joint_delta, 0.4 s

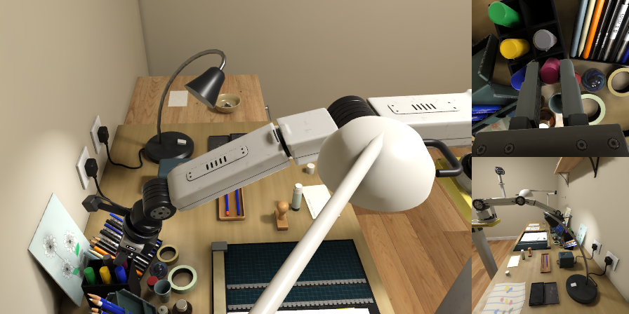R joints -5 81 34 -11 35 20, 841 41 152, 50 -7 -86, -14 -99 0, 16. Camera 646 530 789, -5 -78 -63, -100 6 1

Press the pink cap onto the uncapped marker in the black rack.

R500517485500498500484
